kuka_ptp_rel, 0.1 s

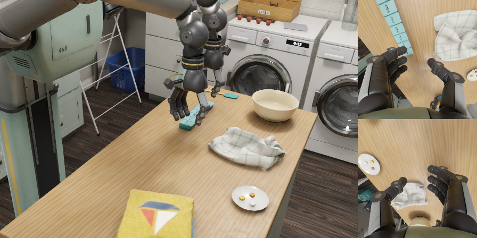R joints 123 2 -118 88 -68 29 9, 546 2 163, 7 -7 -100, -96 27 -8, 43, tips 0 -31 145, 23 30 147, 0 30 147, -23 30 146. L joints 126 36 -122 110 -72 24 -42, 507 207 157, 0 0 -100, 93 -36 0, 43, tips 0 31 145, 23 -30 146, 0 -30 147, -23 -29 147. Torso joints 742. Base. Camera 942 -880 708, -38 78 -50, 88 47 6

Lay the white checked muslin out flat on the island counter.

R: GRIP(43.7)
L: PTP_REL {A1 0.02, A2 0.06, A3 -0.01, A4 0.05, A5 0.00, A6 -0.01, A7 -0.01}
L: GRIP(43.1)
SET_base({forward -0.2, left 0.8, turn_left 0.51})
